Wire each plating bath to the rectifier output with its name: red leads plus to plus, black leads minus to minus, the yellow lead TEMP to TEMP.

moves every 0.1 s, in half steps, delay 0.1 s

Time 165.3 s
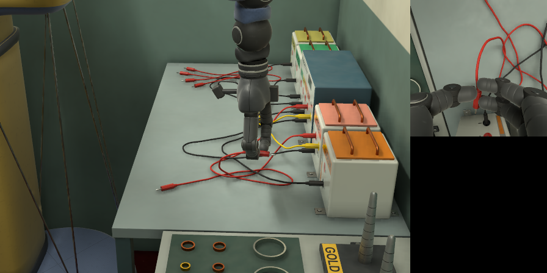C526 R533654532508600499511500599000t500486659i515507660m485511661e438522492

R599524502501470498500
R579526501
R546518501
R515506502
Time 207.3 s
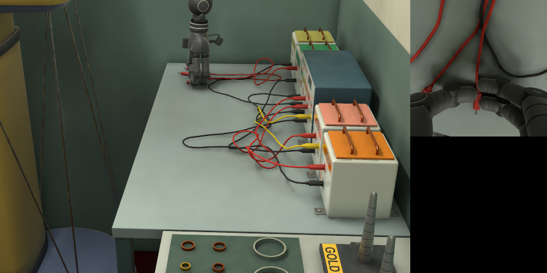C526 R490680712494600498529500404000t500486657i515507658m485511659e522527633

R499462502500504500500
R502424500500516500500
R510404491500542500500t500521487i500483490m500482491
R514408484500568500500
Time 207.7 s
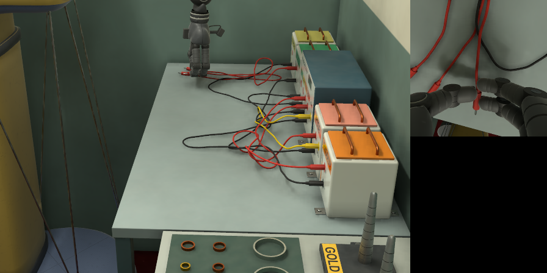C526 R491669712494600499521500402000t500486657i515506659m485511659e522522631

R524428473498582500500
R532452465498588500500t500521485i500481488m500481489
R540472461500590500500
R541480459500590500500
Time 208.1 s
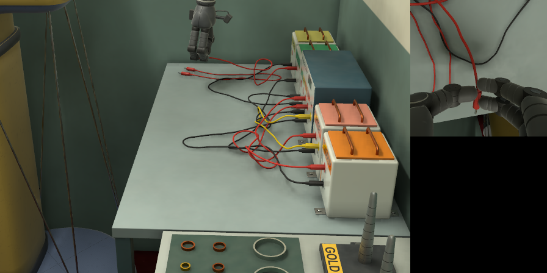C526 R498656705494600503453500412000t500487658i515506660m485511660e522518610

R539486459500590500500e493506425
R539490459500588500500e491506430
R541490459500588500500e489512433
R541492457498588499500
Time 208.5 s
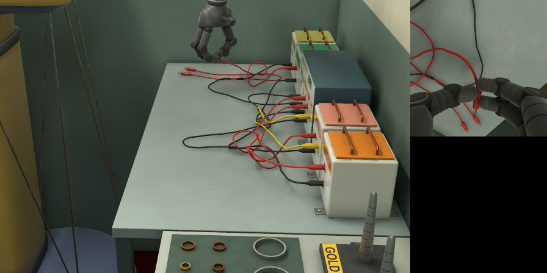C526 R508653695497600507409500459000t500487658i515506660m485511660e520519594

R541496457498590499500
R541498459500590498500
R543498460500588498500e485522448
R541500459500588500500e485514450
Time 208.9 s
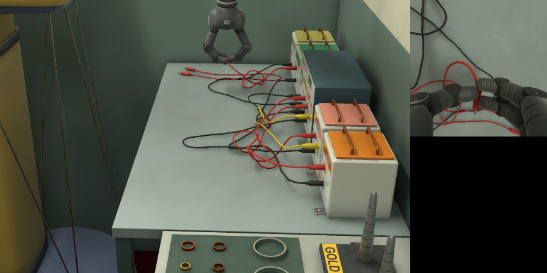C526 R516653687501600507401500517000t500486658i515506660m485511660e518523584

R543500460500590498500
R542500461500590498500
R544496462500588498500
R545502460498588500500e489520472
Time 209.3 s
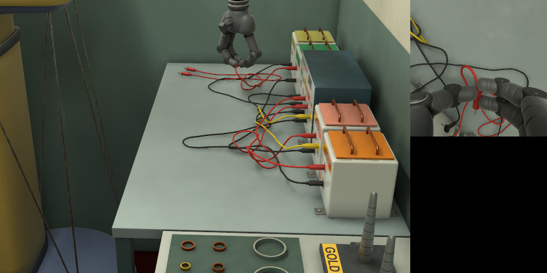C526 R527653677505600505439499579000t500486658i515506660m485511660e514528573

R553504458498588499500e490516478
R563506455498584499500e490516478
R579514455500564498500e491518480
R591526458500542498500e496516493
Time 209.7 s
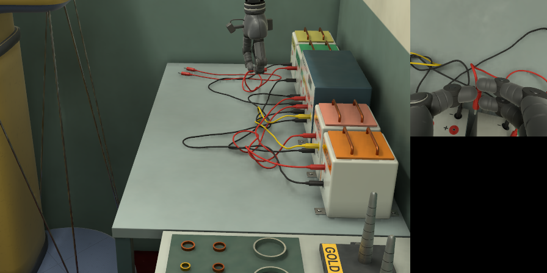C526 R539655668506600501489500599000t500486658i515506660m485511660e513530570

R582526475500522498500
R562522492
R532512502
hold
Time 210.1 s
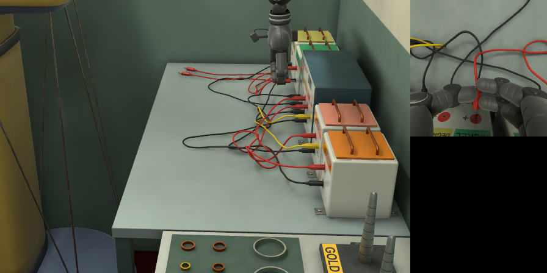C526 R556661663506600500504500600000t500486658i515506660m485511660e513533571

Rt500521486i500482489
Rt500518488i500485490m500484491
R498498500t500516490i500486492m500486492
hold
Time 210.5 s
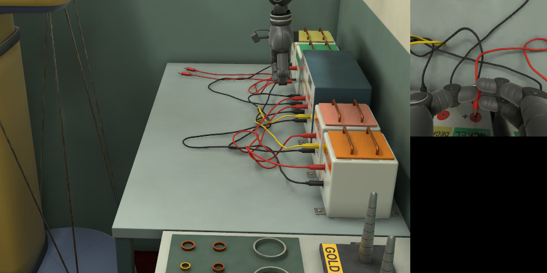C526 R555660663507600500503500600000t500486659i515506660m485511660e513533570

hold
hold
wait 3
R499498502
R503500503500494502500
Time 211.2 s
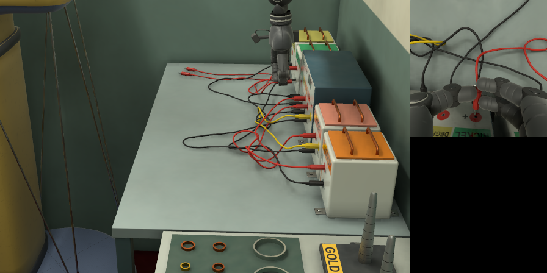C526 R555661663507600500503500600000t500486659i515506661m485511660e513533570

R507500502500490506500
R509502502499492504500
R509502502
R509502502500500500500
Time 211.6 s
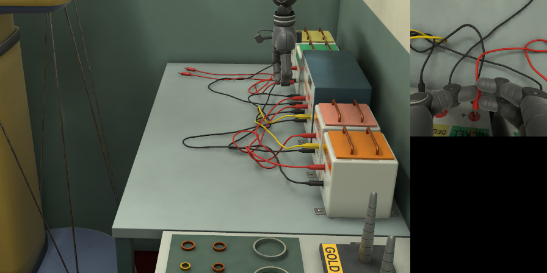C526 R557661663504600500498500600000t500486659i515506661m485511660e513534572

R509502502
R509502502
R509500502
R509496502
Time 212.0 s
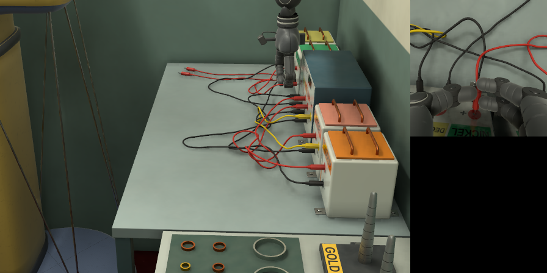C526 R559662663504600500498500600000t500486659i515506661m485511660e513534573

R511496501t500518488i500484489m500484491
R513496503t500520486i500483488m500482490
R513496503t500522484i500481486m500481488
R517494502t500523484
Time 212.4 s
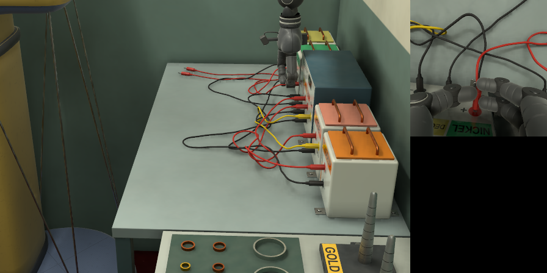C526 R560662663504600500498500600000t500486659i515506661m485511660e514534573

R519494501i500481487m500481488
R517494502
R515494502
hold
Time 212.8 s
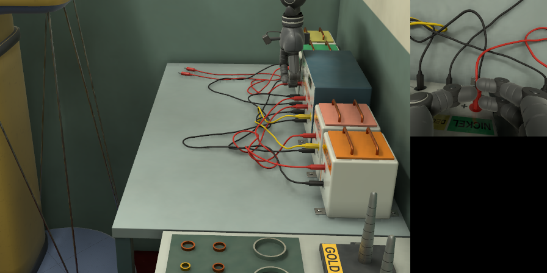C526 R562662662504600500498500600000t500486659i515506660m485511660e514534574

hold
R507494502t500520486i500484489m500483489
R500494502t500510493i500496495m500493495
Rt500497498i500509498m500505498
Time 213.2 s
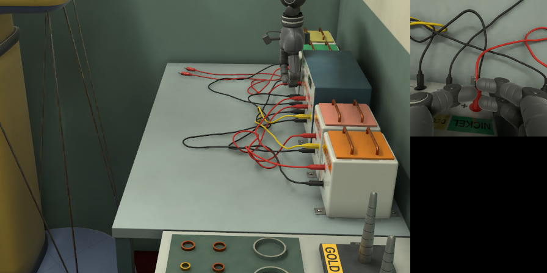C526 R562662662504600500498500600000t500486659i515506660m485511660e514534574

R500494502t500492500i500514500m500509500
Rt500491501i500514500m500510500
R495492503
R480472503t500498500i500504500m500503500
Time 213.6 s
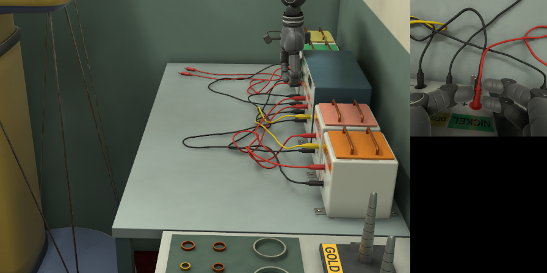C526 R563661663504600500498500600018t500479659i515519660m485519660e514534573

R462450504i500500501e496474483
R429448512500498500500i500499500e495470479
R399460526500492500500e497480486
R389478549498472500500
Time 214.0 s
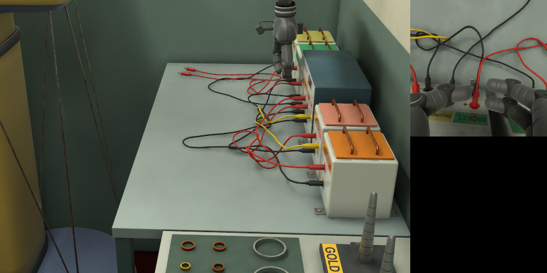C526 R551653664505600501497500600020t500478658i515521660m485521660e513528569

R398488569498452500500
R411500578499434502500
R422502574500424502500e516496547
R427500570500418502500e516488547
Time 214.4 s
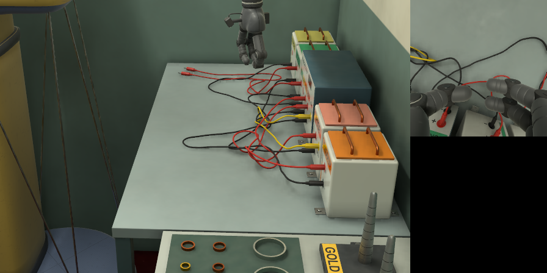C526 R533651676505600501466501594020t500478658i515521660m485521660e515528576

R429500570500418502500
R431502569500418502500
R433502569502418501500
R436502572502418501500e513496561
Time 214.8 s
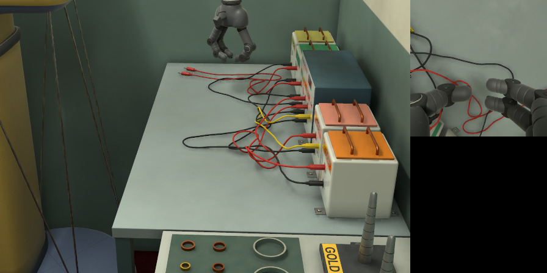C526 R516652693503600504414500551020t500478658i515521660m485521660e519526591

R434502573502418501500e513490575
R434502573500418500500
R436502572502418500500
R436506574502418501500
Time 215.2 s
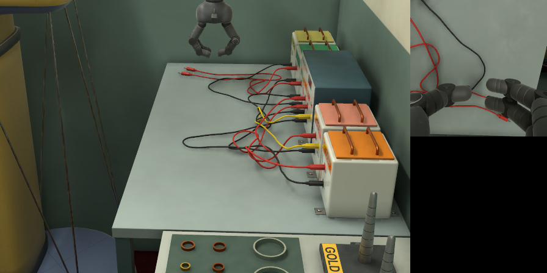C526 R502653708500600506400500491020t500478658i515521660m485521660e522524609

R436508574500418502500
R437510576500418502500
R440512579500420502500e497490602
R444524589500430502500
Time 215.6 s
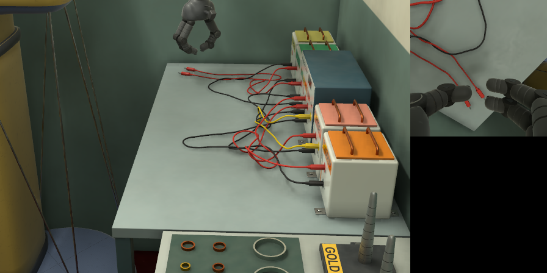C526 R488655724495600505424499435020t500478658i515521660m485521660e522523631

R452534597502444500500
R468542585502464500500
R487540563502484500500
R498524533
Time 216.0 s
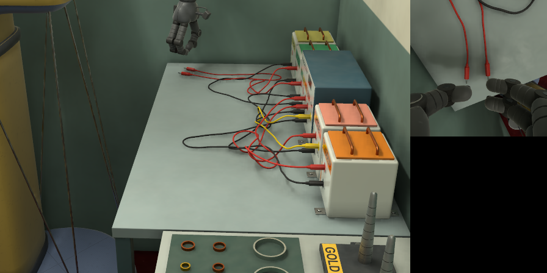C526 R480663742494600503452499412020t500478658i515521660m485521660e519528651

R501508510
hold
hold
hold
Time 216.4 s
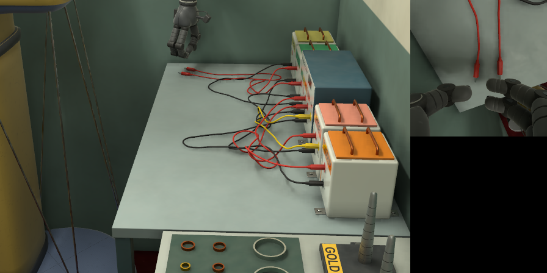C526 R480665745494600503452500412020t500478658i515521660m485521660e519530652

hold
R498498499
hold
hold
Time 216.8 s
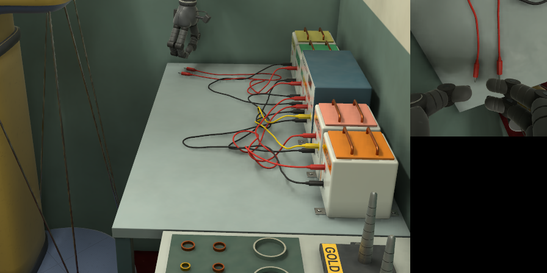C526 R480665745494600504452500412020t500478658i515521660m485521660e519530652

hold
R518520498494502500500
R538542495490504501500
R536554497488506501500e491558513
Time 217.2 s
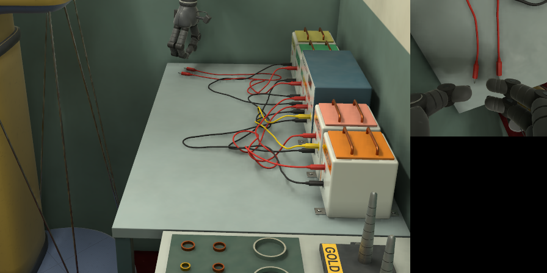C526 R483668744494600501451498413020t500478658i515521660m485521660e518532654

R524554498489504499500e488570511
R510546498493502498500
R502530500
R496516501
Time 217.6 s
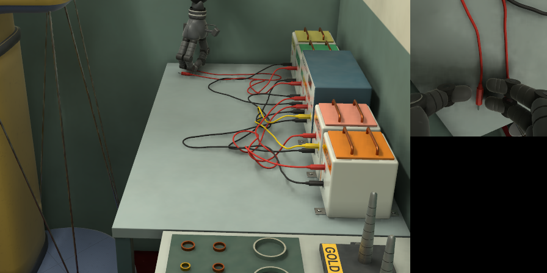C526 R488679743493600495449492415020t500479658i515521660m485521660e516542656

R496508499t500502502i500496500m500496500
Rt500502502m500495500
Rt500502502i500496501
Rt500502502i500496500m500495500
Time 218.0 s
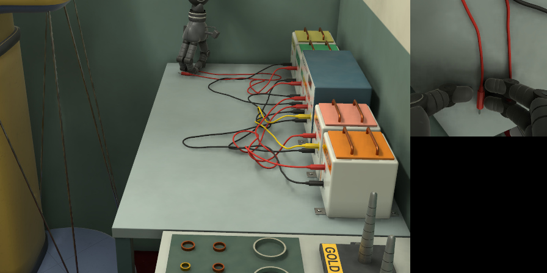C526 R488680744494600495449493414013t500482656i515517660m485517660e516542656

Ri500496500m500495500
Ri500496500m500495500
Rt500502502i500496501m500495500
Rt500497502i500496501m500501500
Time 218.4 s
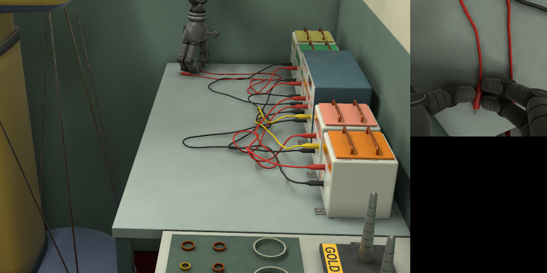C526 R488680744494600495449493414007t500483657i515513659m485513660e516542656

Ri500496501
Ri500495500
hold
Ri500496501
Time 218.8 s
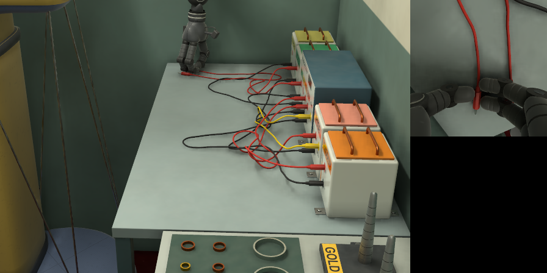C526 R488680743494600495449493414007t500482656i515509659m485514660e516542656

Ri500496501
Rt500502501i500498500m500497499
Rt500511496i500492495m500490495
Rt500519490i500486491m500484491
